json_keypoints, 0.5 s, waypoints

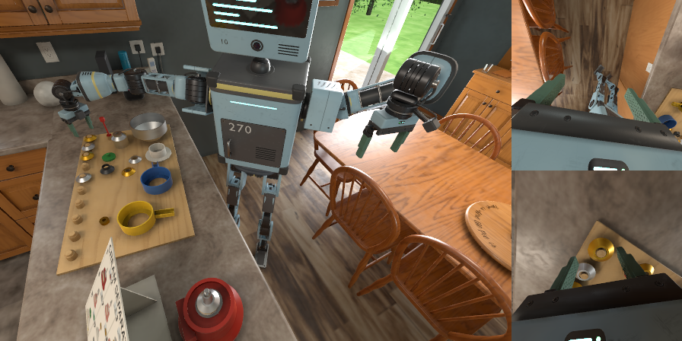R 78 -850 76, 1 0 -100, -98 20 -1, 71. L 271 403 388, 0 0 -100, 49 -87 0, 110. Base. Camera 875 148 797, -72 -11 -69, -21 98 6
{"right": {"points": [76.3, -849.5, 196.1, 122.4, -858.7, 76.7, 33.3, -840.6, 75.5]}, "left": {"points": [270.6, 402.7, 508.3, 302.6, 346.2, 388.2, 239.5, 459.9, 388.3]}, "base": [0.0, 0.0, 0.000]}

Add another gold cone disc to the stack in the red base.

{"right": {"points": [72.2, -840.1, 172.7, 118.3, -849.9, 53.3, 29.2, -831.8, 52.1]}, "left": {"points": [270.8, 403.1, 507.9, 302.6, 346.6, 387.8, 239.5, 460.3, 388.0]}, "base": [0.0, -0.1, 0.000]}
